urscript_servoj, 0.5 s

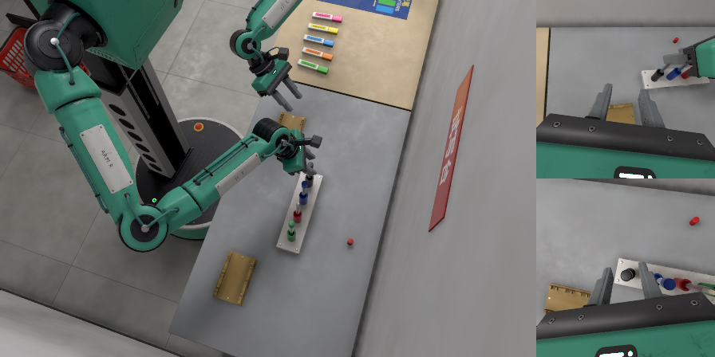R joints 56 35 -83 105 38 -63 -131, 595 -78 1011, 45 23 -86, 46 -89 0, 38. L joints 82 25 -120 128 17 -85 -67, 480 53 1075, 70 -10 -70, -14 -99 0, 40. Torso joints 864. Base. Camera 758 -579 2142, -21 34 -92, 90 43 -4
servoj([0.9845, 0.6142, -1.4560, 1.8305, 0.6564, -1.0944, -2.2852]) # right
rq_move(166) # right
servoj([1.4238, 0.4324, -2.0949, 2.2415, 0.3045, -1.4750, -1.1639]) # left
rq_move(163) # left
set_torso([0.864])
set_base([0.000, 0.000, 0.0000])

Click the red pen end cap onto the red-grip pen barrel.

servoj([0.9853, 0.6308, -1.4524, 1.8602, 0.6565, -1.1119, -2.2710]) # right
rq_move(163) # right
set_base([0.000, 0.000, 0.0004])
